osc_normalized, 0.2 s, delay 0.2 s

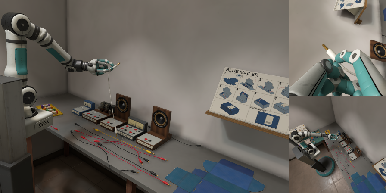R 484 -299 517, 36 -93 1, 56 21 -81, 18, tips 0 21 112, 8 -5 143, -15 -15 86, -6 5 142, -16 -5 147. Base. Camera -771 -934 787, 91 29 -30, 33 -94 9

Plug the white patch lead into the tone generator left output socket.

[0.099, 0.248, -0.023, 0.017, 0.005, 0.141, 0.75, 0.000, 0.000, 0.000, 0.000, 0.000, 0.000, 0.000, 0.000, 0.000, 0.000, 0.000, 0.000, 0.000, 0.000, 0.000, 0.000, 0.000, 0.000]
